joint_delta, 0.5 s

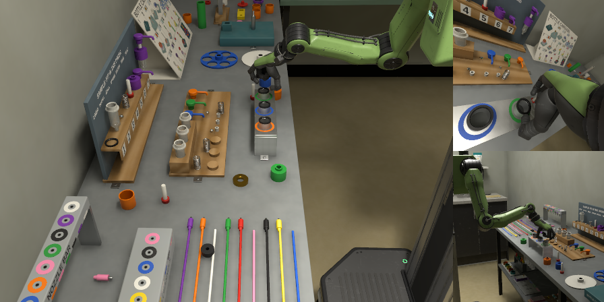R joints 0 26 107 -80 47, 469 -351 109, 0 0 -100, 76 -65 0, 31, tips 16 15 108, 16 78 108, 6 44 74, -10 40 66. Torso joints 815. Base. Camera 510 925 857, 6 -78 -62, -100 -5 -3

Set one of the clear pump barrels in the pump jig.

R511507526456514502t500498504i500505506m500501507r500500500 B500500500
